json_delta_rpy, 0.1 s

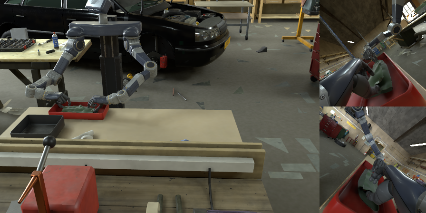R 510 -187 873, -3 54 -84, -4 84 55, 30, tips 15 25 125, 24 69 126, 6 69 126, -10 40 66, -22 39 60. L 526 -12 863, -2 -60 -80, 3 80 -61, 19, tips 15 -23 124, 15 -70 125, 6 -43 74, -10 -40 66, -21 -39 60. Base. Camera 2356 537 1744, -90 -5 -43, -5 100 -1

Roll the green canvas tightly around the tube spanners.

{"right": {"position": {"x": -0.3, "y": -0.3, "z": 0.2}, "grip": 0.23, "thumb": {"thumb_x": -0.1, "thumb_y": 6.5, "thumb_z": 0.0}, "index": {"index_x": 0.1, "index_y": -5.6, "index_z": -0.2}, "middle": {"middle_x": 0.0, "middle_y": -6.5, "middle_z": 0.0}}, "left": {"position": {"x": -0.3, "y": 1.0, "z": 0.3}, "grip": 0.14, "thumb": {"thumb_x": 0.1, "thumb_y": -6.0, "thumb_z": 0.5}, "index": {"index_x": -0.5, "index_y": 4.3, "index_z": 0.0}}}
